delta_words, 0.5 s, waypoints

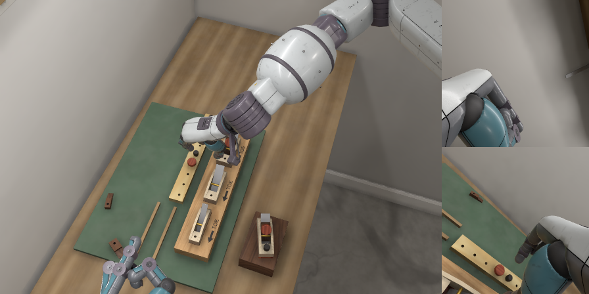R -39 1000 706, 6 98 20, -95 0 31, 35, tips 21 20 153, 21 96 155, 9 54 93. L -132 699 299, 4 -17 98, 100 0 -4, 0, tips 29 -54 100, 26 -59 154, 8 -54 93. Base. Camera 1130, 1 81 58, 100 -1 0

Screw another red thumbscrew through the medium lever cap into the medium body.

R left 35 down 56 away 23 tipnear 11 tipleft 3 open 1t500500500i500499500m500500499 L left 1 down 1 away 1t500499500i500501500m500500500 B500500500
